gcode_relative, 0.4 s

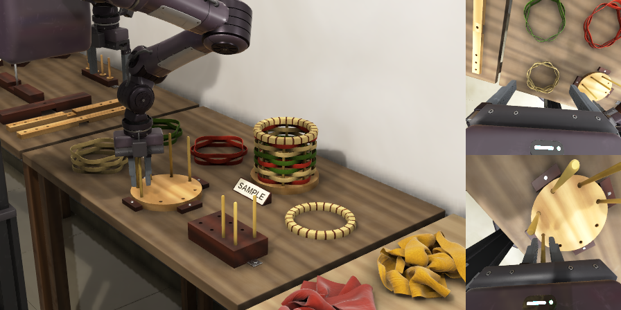R 276 -6 62, 1 0 -100, 88 -47 0, 22. L 372 285 236, 0 0 -100, 26 -97 0, 110. Base. Camera -565 -1444 821, 56 73 -39, 79 -61 -1

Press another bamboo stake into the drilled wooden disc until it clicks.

T1 G91 G1 X1.2 Y7.1 Z62.6 A0.6 B0.0 C0.2 S22.1
T2 G91 G1 X0.9 Y0.2 Z-0.5
